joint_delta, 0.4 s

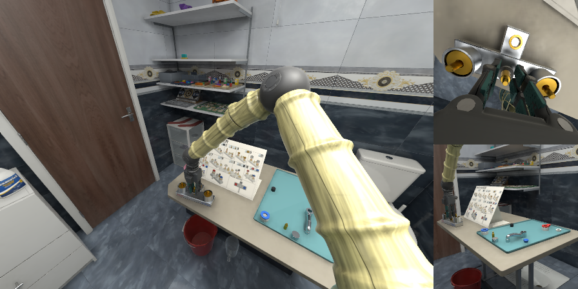R joints 122 -3 37 94 -45 -42 82, 715 124 67, 1 1 -100, -36 -93 -1, 29. Torso joints 630. Base. Camera 140 0 702, 86 0 -51, 0 -100 0

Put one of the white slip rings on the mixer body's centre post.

R494495494498498508501492 B500500500
